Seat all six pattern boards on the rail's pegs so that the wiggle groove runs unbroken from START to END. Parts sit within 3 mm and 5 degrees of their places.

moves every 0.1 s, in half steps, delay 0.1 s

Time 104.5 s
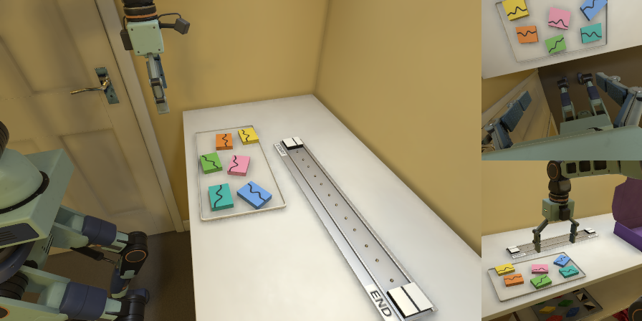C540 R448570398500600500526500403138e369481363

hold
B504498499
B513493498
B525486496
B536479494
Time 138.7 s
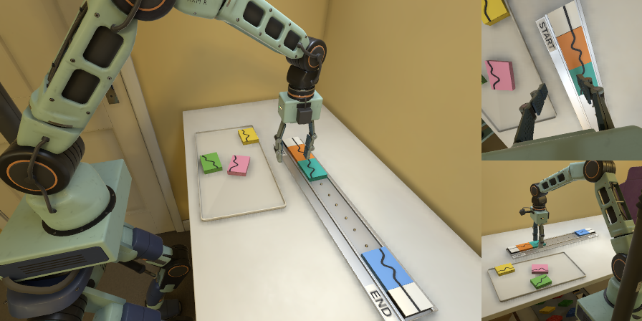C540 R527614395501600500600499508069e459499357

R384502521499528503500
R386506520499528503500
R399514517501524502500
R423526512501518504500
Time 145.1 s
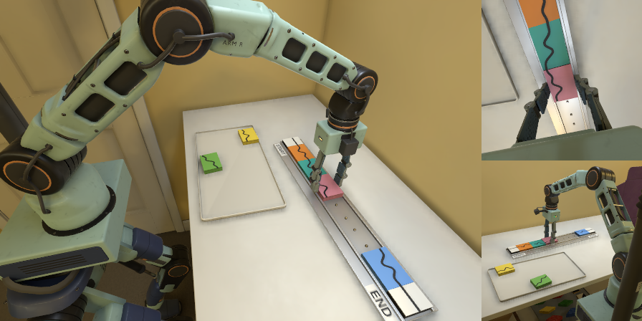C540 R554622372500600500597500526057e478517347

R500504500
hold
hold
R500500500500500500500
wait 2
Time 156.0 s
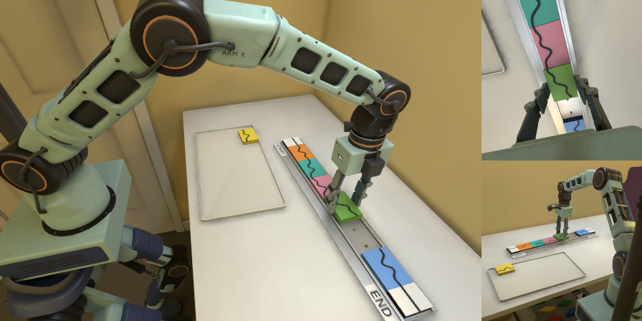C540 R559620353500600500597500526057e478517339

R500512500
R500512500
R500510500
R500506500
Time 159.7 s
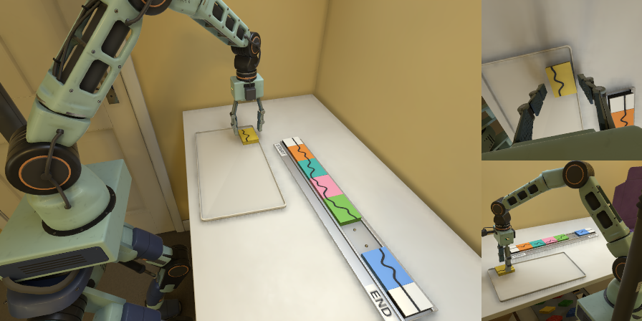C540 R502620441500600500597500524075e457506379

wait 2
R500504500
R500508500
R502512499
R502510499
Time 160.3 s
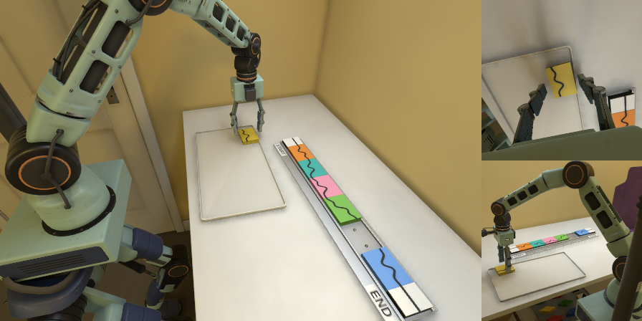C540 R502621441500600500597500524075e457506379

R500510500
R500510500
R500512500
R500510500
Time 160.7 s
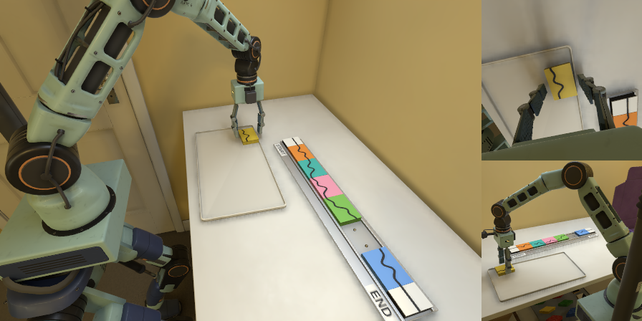C540 R502623441500600500597500524075e458507380

hold
hold
R500500500500500500472
hold
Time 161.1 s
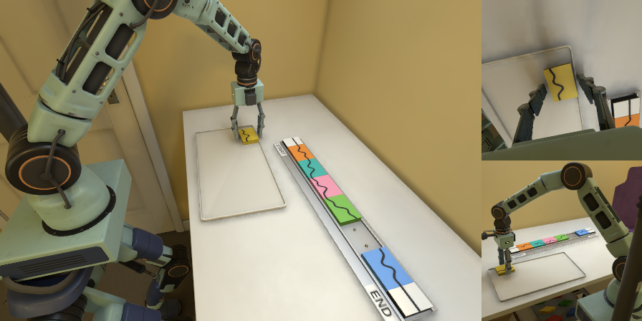C540 R502624441500600500597500524075e458508380

hold
hold
hold
hold
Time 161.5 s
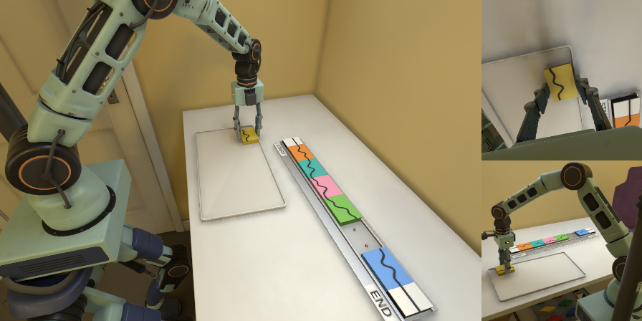C540 R502624441500600500597500524057e458508380

hold
hold
R500488500
R500474500
R501458497500502500500
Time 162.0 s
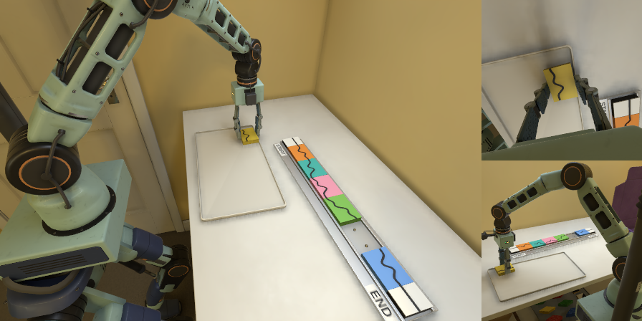C540 R502622441500600500597500524057e458507380

R503452492500506500500
R515460473500522500500
R530480450499542503500
R548492424499564503500
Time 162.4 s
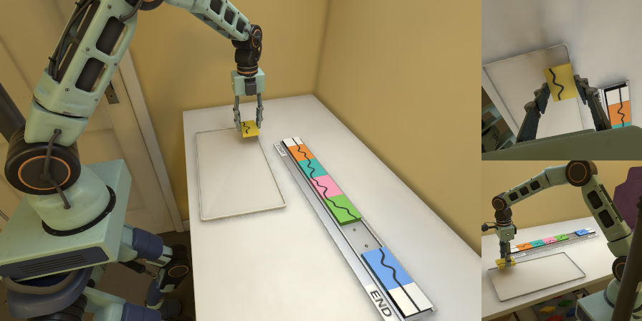C540 R504614437500600500599500512057e455503375

R556498404500580500500
R559500396500586500500
R561500396498586501500
R564500397498586501500
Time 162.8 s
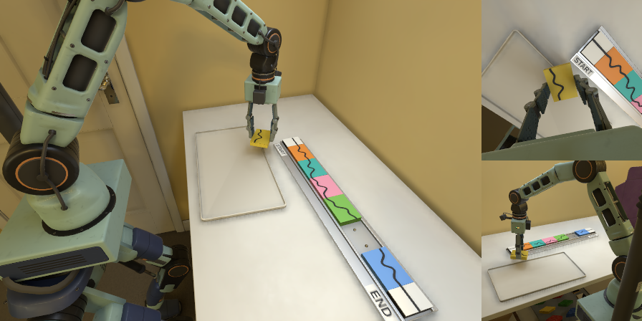C540 R516613416499600501589501454057e456500369

R562500397497586499500
R563500395497588499500
R563500395498588501500
R562500397500586500500
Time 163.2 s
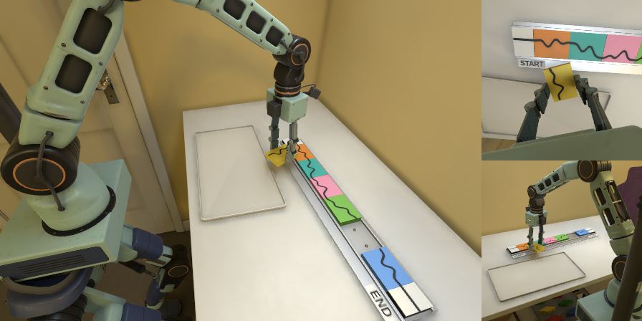C540 R530613393499600500540500408057e459501364

R562500397499586498500
R561500396497586499500
R561500396497586499500
R562500397499586498500
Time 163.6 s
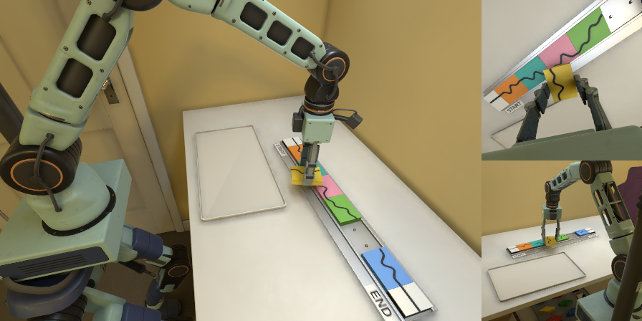C540 R543613369499600500475499403057e466506360

R562500397499586498500
R563500395499588498500
R560502400499584498500
R551500414499572498500
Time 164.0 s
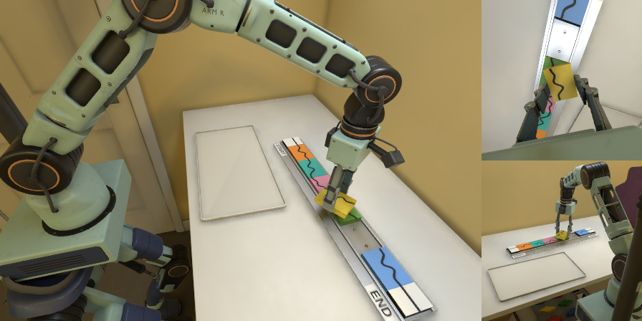C540 R556613346499600500420499440057e475515354

R540502431499558498500
R525510458499536498500
R513518478500518500500
R504516494
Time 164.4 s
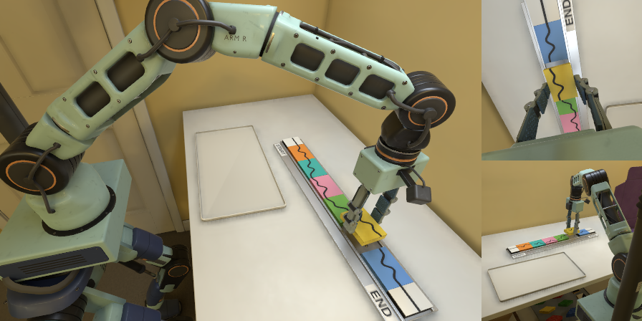C540 R563614334500600500404500472057e480521350

R501510497
hold
hold
hold
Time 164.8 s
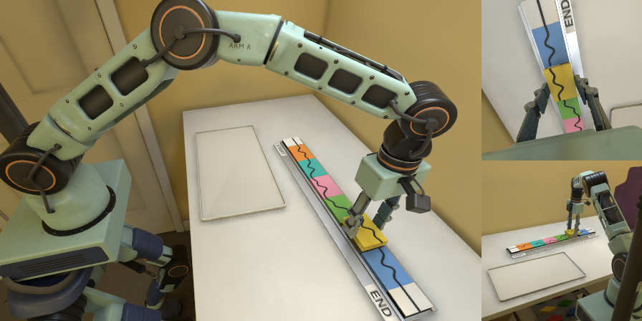C540 R564617333500600500403500474057e481522350

hold
R501502502
R501504504
R501508504
R500510500
R500512500
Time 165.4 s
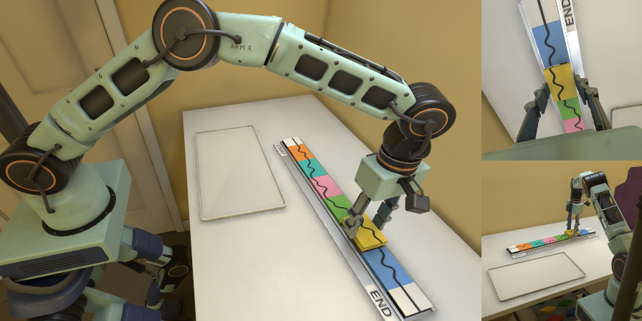C540 R564618333500600500403500474057e482523350

R500512500
R500510500
R500510500
R500510500
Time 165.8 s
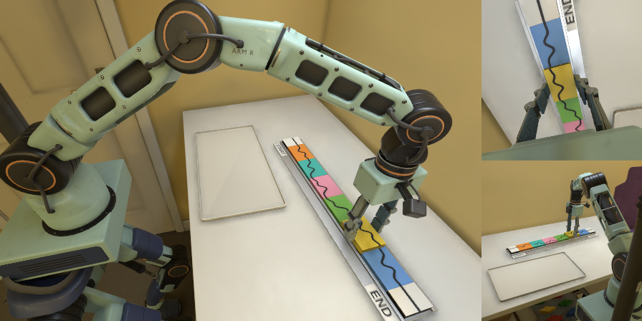C540 R564621333500600500403500474057e482524350

R500510500
R500506500
hold
R500502500
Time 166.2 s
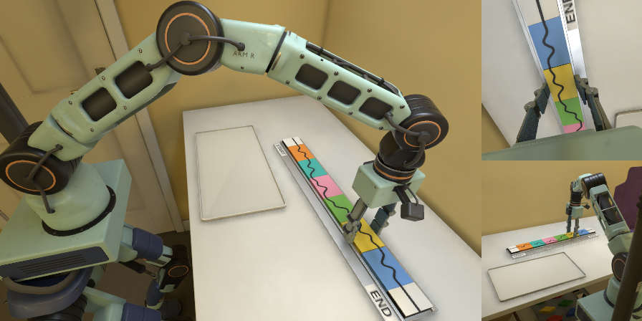C540 R564622333500600500403500474057e482524350

hold
hold
R500502500500500500515
hold
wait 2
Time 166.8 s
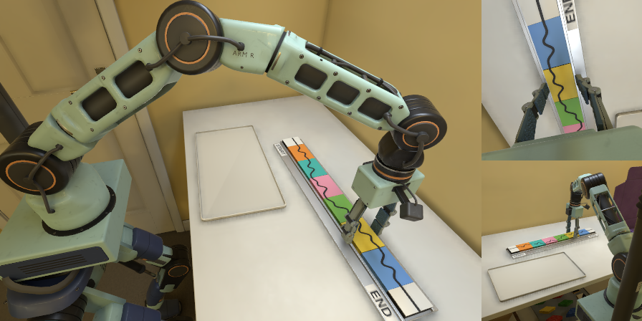C540 R564623333500600500403500474069e482524351

hold
hold
R500494500
R498480501
R498460501
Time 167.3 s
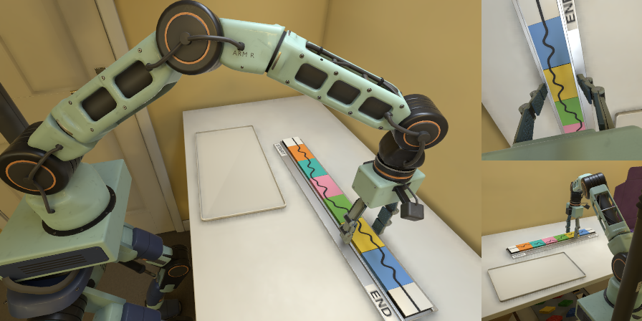C540 R564621333500600500403500474072e482523350

R494442500
R477434500500500500513
R449430502
R427434504500500500516
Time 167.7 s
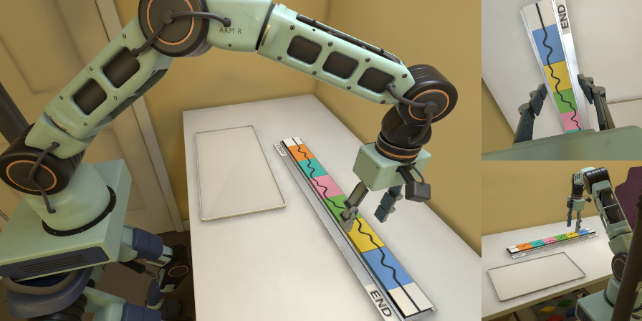C540 R558607334500600500403500474083e475513351

R420440505
R433458504
R460478502
R483494500
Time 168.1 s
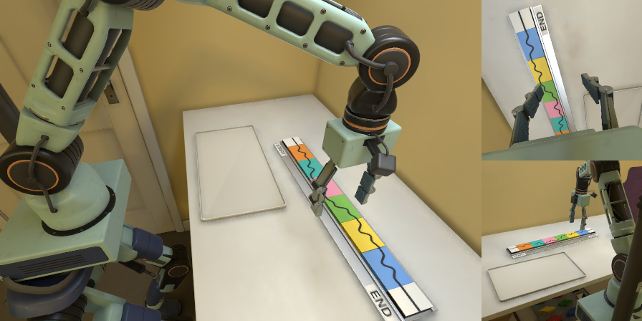C540 R545597335501600500403501474089e462501352

hold
R500500500
hold
R500500500
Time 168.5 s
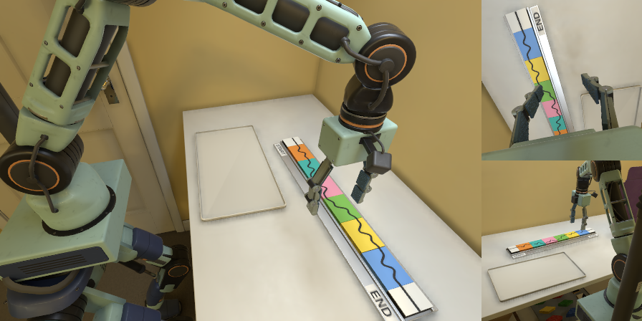C540 R544597335500600500403500474089e462501352

hold
hold
hold
hold
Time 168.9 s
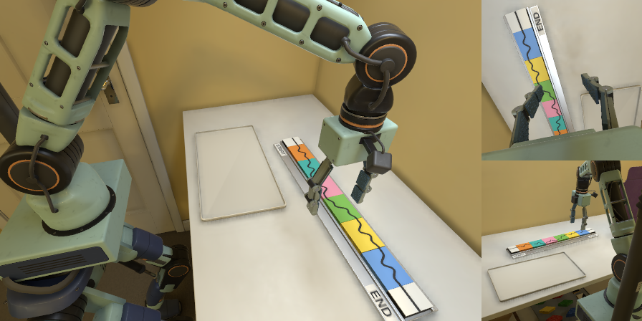C540 R544597335500600500403500474089e462501352

hold
hold
hold
hold
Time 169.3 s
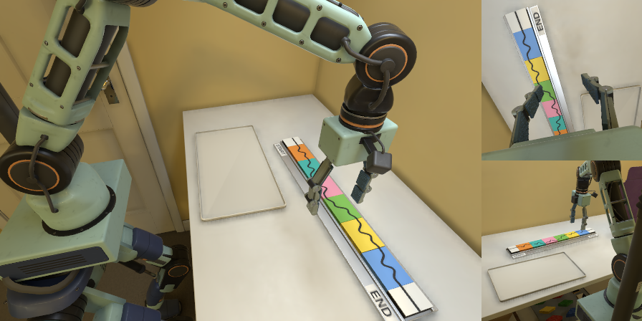C540 R544597335500600500403500474089e462501352

done
